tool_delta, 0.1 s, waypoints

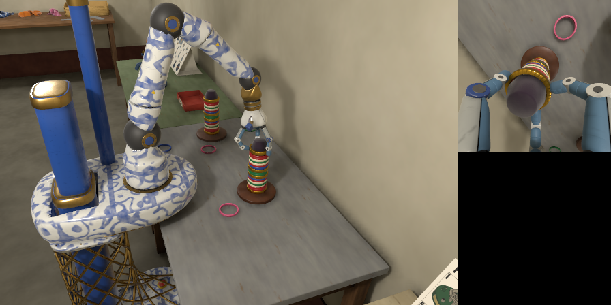R 108 642 1088, 13 98 -12, -73 18 66, 66, tips 0 -53 151, 28 18 133, -30 20 133. Base. Camera 837, 1 52 85, 100 -2 0

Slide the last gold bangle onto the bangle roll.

R500499496500499500503t500499500i501501502m498501502 B501500500
